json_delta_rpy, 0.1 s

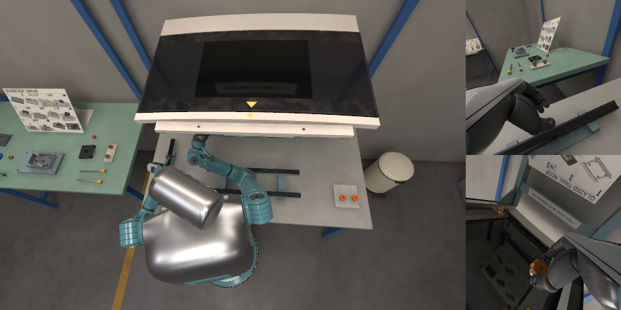R 455 -113 538, 0 -25 97, 87 -48 -13, 17, tips 15 24 124, 15 67 126, 6 45 62. L 483 245 130, 52 -12 -85, -24 -97 -1, 23, tips 15 -28 124, 22 -66 125, 4 -65 126. Base. Camera -134 -179 1336, 44 0 -90, -17 -98 -8

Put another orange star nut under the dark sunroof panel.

{"right": {"position": {"x": -3.2, "y": 17.0, "z": 14.9}, "rotation": {"roll": -3.8, "pitch": 0.1, "yaw": -1.7}, "grip": 0.02}}
